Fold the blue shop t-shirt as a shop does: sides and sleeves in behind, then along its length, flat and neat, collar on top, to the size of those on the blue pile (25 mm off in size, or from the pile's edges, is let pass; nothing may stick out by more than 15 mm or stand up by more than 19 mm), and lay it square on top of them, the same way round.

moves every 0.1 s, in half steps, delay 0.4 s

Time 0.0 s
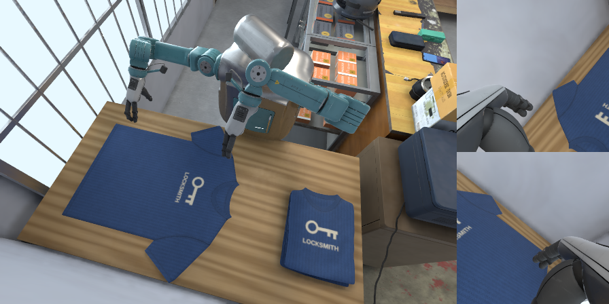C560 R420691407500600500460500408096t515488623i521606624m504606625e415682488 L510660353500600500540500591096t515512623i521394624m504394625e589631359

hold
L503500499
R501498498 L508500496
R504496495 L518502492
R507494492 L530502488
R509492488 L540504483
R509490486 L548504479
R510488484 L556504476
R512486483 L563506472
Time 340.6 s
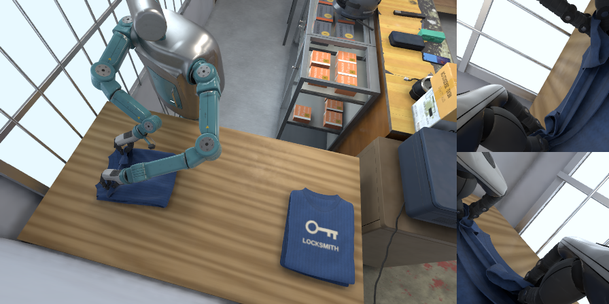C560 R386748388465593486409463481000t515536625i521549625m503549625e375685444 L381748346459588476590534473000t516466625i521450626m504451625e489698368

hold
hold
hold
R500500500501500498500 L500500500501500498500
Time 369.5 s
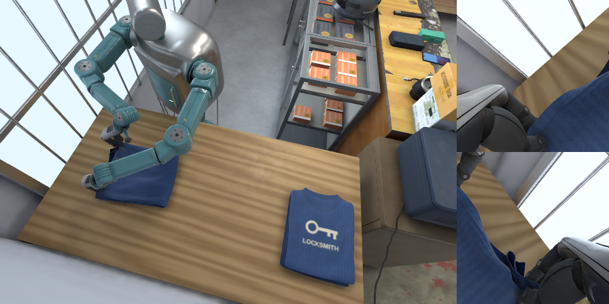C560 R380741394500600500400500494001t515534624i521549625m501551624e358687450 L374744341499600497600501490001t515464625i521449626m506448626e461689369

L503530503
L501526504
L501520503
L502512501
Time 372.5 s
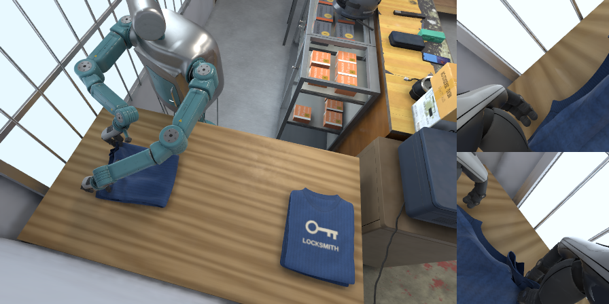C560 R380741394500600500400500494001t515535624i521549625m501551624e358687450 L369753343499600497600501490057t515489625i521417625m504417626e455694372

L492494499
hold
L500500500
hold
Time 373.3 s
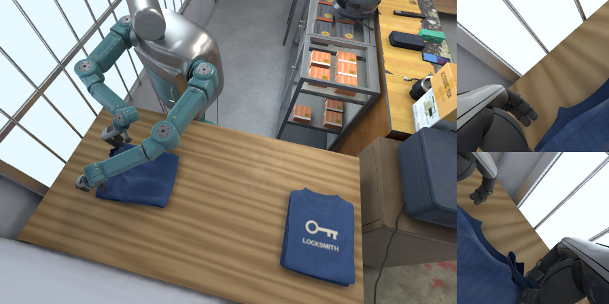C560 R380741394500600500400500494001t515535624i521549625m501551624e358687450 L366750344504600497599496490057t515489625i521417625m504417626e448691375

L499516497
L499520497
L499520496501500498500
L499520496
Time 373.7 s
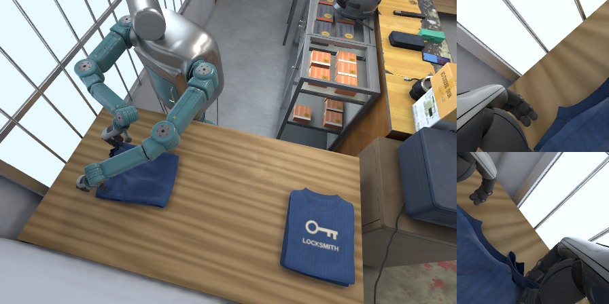C560 R380741394500600500400500494001t515535624i521549625m501551624e358687450 L365751344504600496599495490057t515489625i521417625m504417626e448692375

L499518497
L499514497
L499512497498500499500
Lt499500499
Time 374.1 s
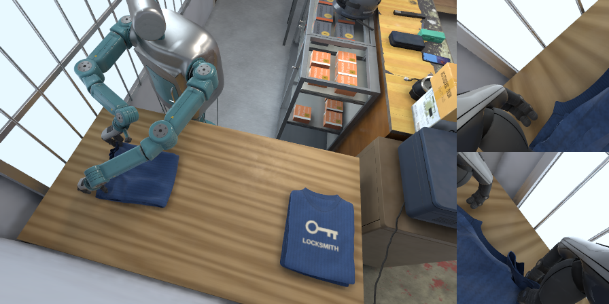C560 R380741394500600500400500494001t515535624i521549625m501551624e358687450 L365755343506600496599494490057t515489625i521417625m504417626e445694377

hold
Lt498499500
hold
Lt498498500
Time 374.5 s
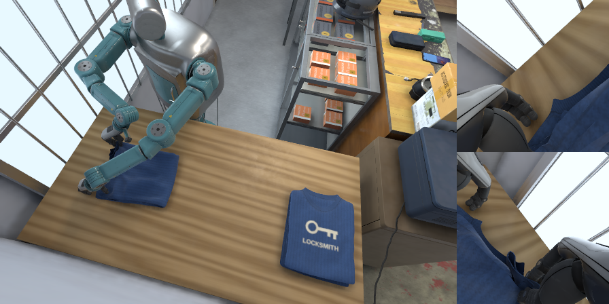C560 R381741394500600500400500494001t515535624i521549625m501551624e358687450 L365757342507600496599493490058t516490625i521417625m504417626e443695379

L503508497500500500500t499494500i500505500m500505500
L508508496501500498500
L510508497501500498500t499494500i500505500m500505499
L510508497501500498500i500505500m500506499
L507508498499500497500t499495500i500505500m500505500
L507508498499500497500i500505500m500504500
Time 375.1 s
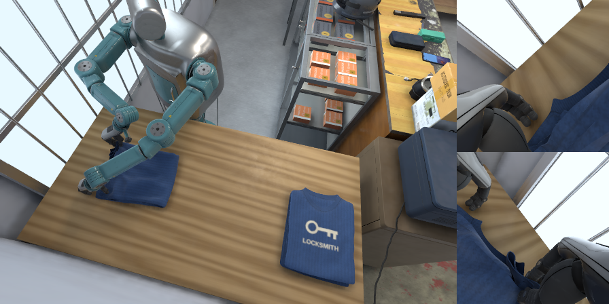C560 R381741394500600500400500494001t515535624i521549625m501551624e358687450 L365757342507600495599492490056t516490624i521418625m504418626e442694379

L508508496501500498500t499496500i500505500m500504500
L510508497501500496500t499496500i500505500m500505500
L509508499499500496500t499497500i500505500
L510508497499500496500t499497500i500505500m500504500
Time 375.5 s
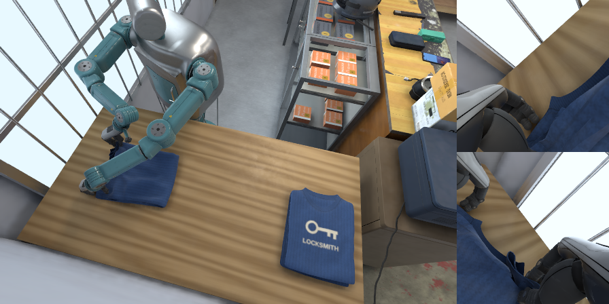C560 R381741394500600500400500494001t515535624i521549625m501551624e358687450 L366757342510599495599490491044t516485624i521425625m504425625e443694379

L510508497499500496500t499497500i500505500m500505500
L507508498500500494500t499497501i500505500
L507508498499500491500i500505500m500505500
L507508498499500491500t499497501i500505500m500505500
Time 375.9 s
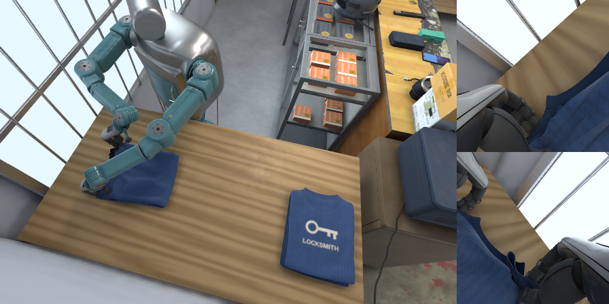C560 R380741394500600500400500494001t515535624i521549625m501551624e358687450 L368757342512599495599487491034t516480624i521431625m504430625e443694379

L508508496498500489500t499496500i500505500m500505500
L508510496498500487500t500495500i500505500m500505500
L507510498498500487500t500495500i500505500m500505500
L509510499499500491500t500494500i500506500m500505500
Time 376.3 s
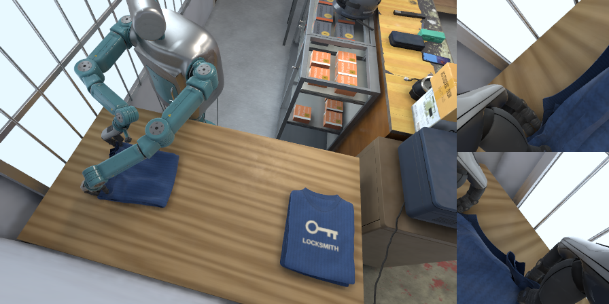C560 R380741394500600500400500494001t515535624i521549625m501551624e358687450 L369757342516599495598483491024t516476624i521436625m504436625e441693380

L509510499500500494500t500494500i500506500m500505500
L509510499499500496500t500493500i500506500m500506500
L504510499499500496500t500497499i500507499m500506499
L504510499i500508498m500507499
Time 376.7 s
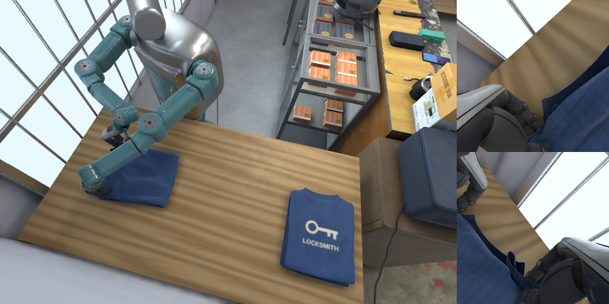C560 R380741394500600500400500494001t515535624i521549625m501551624e358687450 L370757342524597494597476491016t515472625i521441626m504441626e434692386

Lm500507499
L505510498t501495499i500503499m500504499
L505508498501500498500t502480495i498510496m500504497
Lt504465487i497519491m501509494
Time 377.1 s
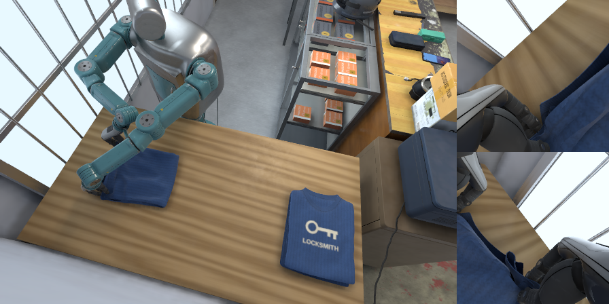C560 R380741394500600500400500494001t515535624i521549625m501551624e358687450 L371757342526596494596473491009t515471626i521447626m504446626e432692387

Lt506457479i497526485m501512492
Lm501512493
L503510499t506461480
Lt506461480i497527485m501513493
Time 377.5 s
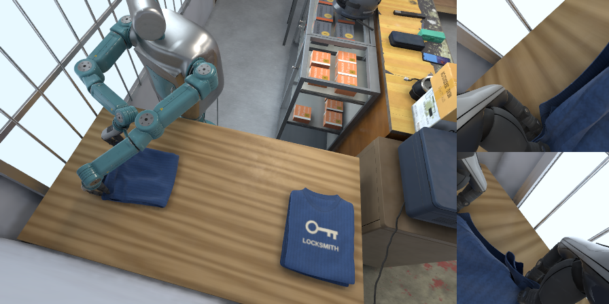C560 R380741394500600500400500494001t515535624i521549625m501551624e358687450 L371757342527596494596472491006t514471625i521451625m504450626e431692388

Lt506460480
Li496528484m502513493
Lm502513493
hold
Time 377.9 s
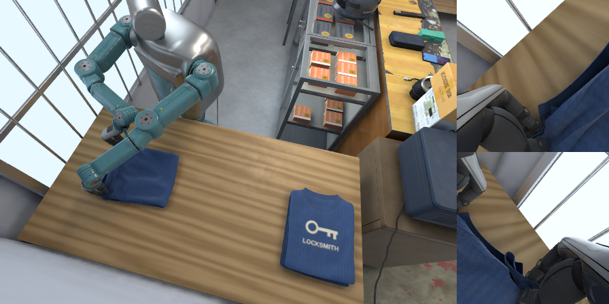C560 R380741394500600500400500494001t515535624i521549625m501551624e358687450 L371757342527596494596472491001t514466624i521451625m504451625e431692388

Lt506459480m501514492
hold
hold
hold
Lt506459479
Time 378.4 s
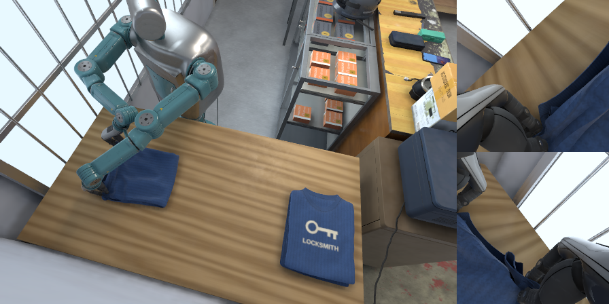C560 R380741394500600500400500494001t515535624i521549625m501551624e358687450 L371757342527596494596472491000t515466624i522451625m504451625e431692388

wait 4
L503504497499500502500e528502470
L505498498501500504500e554498452
L507490498503500510500e566494447
L508478501502500513500e567490450
L508468501502500518500e570486455
L509462499503500520500
L511462500503500520500
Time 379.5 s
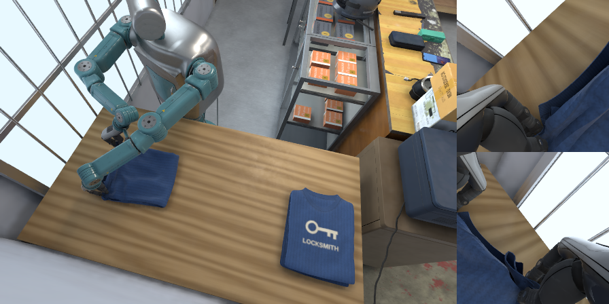C560 R380741394500600500400500494001t515535624i521549625m501551624e358687450 L371756342526596494596473491000t515466624i522451625m504451626e436691383

L508462501501502520500
L508464501502502518500
L506470500503500514500
L504478499502500511500
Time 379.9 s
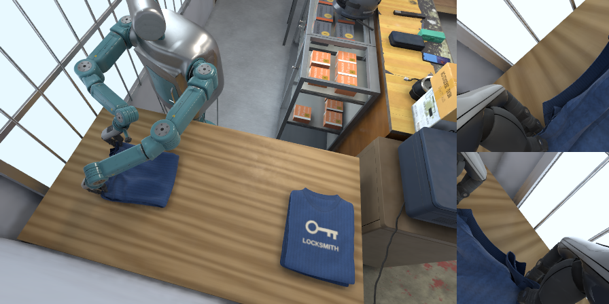C560 R381741394500600500400500494001t515535624i521549625m501551624e358687450 L372751342515599495598485491000t515466624i522451625m504451626e450689374

L503486499m501515491
L503494499501500503500
L500498500
hold
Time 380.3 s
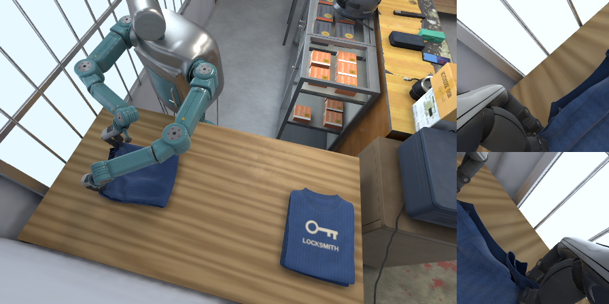C560 R380741394500600500400500494001t515535624i521549625m501551624e358687450 L374743342502600496599498490000t515465624i522450625m504451626e460688370

hold
hold
hold
R500498500 L500500500503500499500
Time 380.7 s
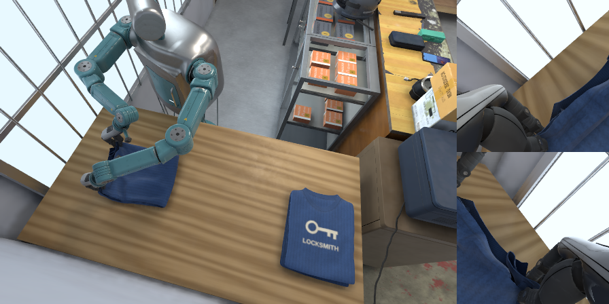C560 R380741394500600500400500494001t515535624i521549625m501551624e358687450 L374741342499600497600501490000t515465624i522450625m505451626e462687369

R500496500500502500500 L500498500506502500500
R500494500 L502494501
R501490498 L503490499503500499500
R503486499 L503486499501498498500
R502484501500498500500 L502484501500498500500
R502482501 L504480499
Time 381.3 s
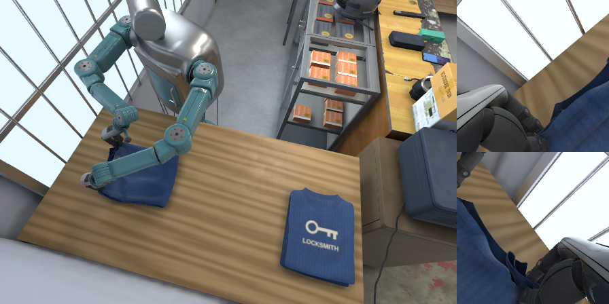C560 R380741394500600500400500495001t515535624i521549625m501551624e358687450 L374741342499600500599501489000t515465624i522450625m505451626e461688369

R503478499500498500500e501476498 L504478499500498500500
R504476499499498502500e501468498 L503474499
R504474499499498502500e503470499 L504472499499498502500
R503472499502498501500e503476499 L504470499
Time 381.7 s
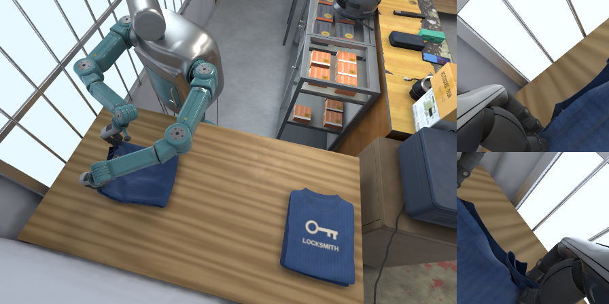C560 R381738394500600500400500494001t515535624i521549625m501551624e359686450 L375738342499600500600501490000t515465624i522450625m505451626e462686369

R503468499502498501500e502478501 L507468498500496500500
R504466501499496502500e503472499 L506466500502496501500
R504466501e504460499 L506460500
R504464499499496502500e504462501 L507460498499498502500
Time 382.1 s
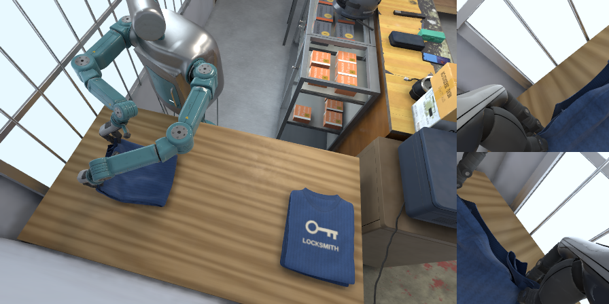C560 R382732394499600500400499493001t515535624i521549625m501551624e359680449 L375732342499600500600501492000t515465624i522450625m505451626e464684368

R504462499e506468500 L507458498499496502500
R504460499501496503500e505466504 L508458501501496503500
R503460499501496503500e507460505 L509454499501496504500
R502460501501496503500e507462505 L511454500501494504500
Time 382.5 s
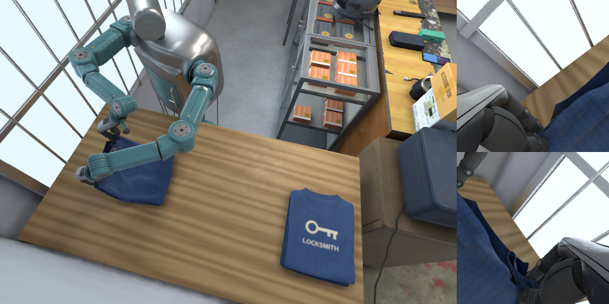C560 R382725394498600500400498491001t515535624i521549625m501551624e359674449 L377724342498600501600502494000t515465624i522450625m505451626e466680368

R502460501501496504500 L511454500501494504500
R502458501501494504500 L510454502501496504500
R502458501500494506500e508464507 L511452500501494504500
R502458501500494506500e512454509 L511452500500494506500e522478499
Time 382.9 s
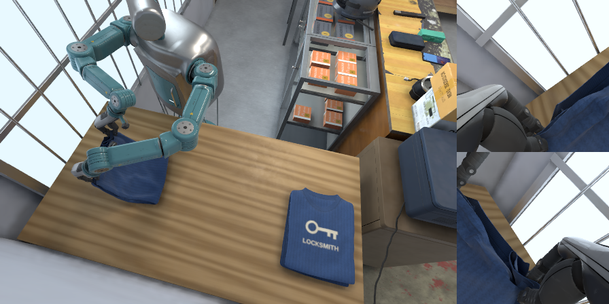C560 R383717394497600500401497488001t516535624i521549625m501551624e361666450 L379715342496600500600504497000t515465624i522450625m505451626e469676367

R502458501500492506500e513460511 L513450500500494506500e523474502
R500458500499492508500 L515452501500492506500
R499456502501492509500 L515450501499492508500
R499458502501492509500 L516454502498492510500
